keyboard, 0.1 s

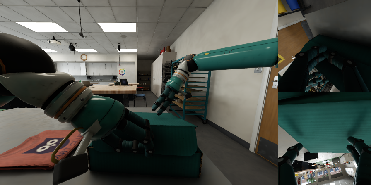R 70 116 374, -62 78 -10, -8 -19 -98, 109, tips 0 -64 145, 12 63 147, -12 63 147. L 12 141 179, 70 67 26, -71 63 30, 0, tips 0 6 145, 12 -3 146, -12 -4 146. Base. Head -3 8. Camera 240, 0 14 99, 100 0 0

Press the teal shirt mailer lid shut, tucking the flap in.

R> f1 w3 e1
